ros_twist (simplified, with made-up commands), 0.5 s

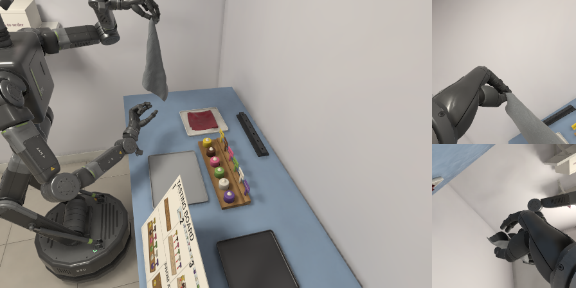R 471 4 1033, 85 36 39, -39 92 0, 46, tips 15 17 124, 24 77 125, 6 78 125, -10 40 66, -21 39 59. L 525 90 1403, 71 -13 -70, -69 12 -72, 0, tips 14 -40 125, 24 -48 125, 6 -48 125, -10 -43 56, -22 -42 51. Base. Camera 428 -1091 1770, 24 72 -66, 96 -26 7

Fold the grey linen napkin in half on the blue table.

right_twist: {linear: {x: -0.011, y: 0.006, z: 0.035}, angular: {x: 0.00, y: -0.01, z: -0.29}}
right_gripper: {position: 0.046}
right_thumb: {thumb_x: 0.000, thumb_y: 0.000, thumb_z: 0.000}
right_index: {index_x: 0.000, index_y: 0.000, index_z: 0.000}
right_middle: {middle_x: 0.000, middle_y: 0.000, middle_z: 0.000}
right_ring: {ring_x: 0.000, ring_y: 0.000, ring_z: 0.000}
right_little: {little_x: 0.000, little_y: 0.000, little_z: 0.000}
left_twist: {linear: {x: 0.000, y: 0.001, z: 0.000}, angular: {x: 0.00, y: 0.00, z: 0.00}}
left_gripper: {position: 0.000}
left_thumb: {thumb_x: 0.000, thumb_y: 0.000, thumb_z: 0.000}
left_index: {index_x: 0.000, index_y: 0.000, index_z: 0.000}
left_middle: {middle_x: 0.000, middle_y: 0.000, middle_z: 0.000}
left_ring: {ring_x: 0.000, ring_y: 0.000, ring_z: 0.000}
left_little: {little_x: 0.000, little_y: 0.000, little_z: 0.000}
cmd_vel: {linear: {x: 0.000, y: 0.000}, angular: {z: 0.000}}
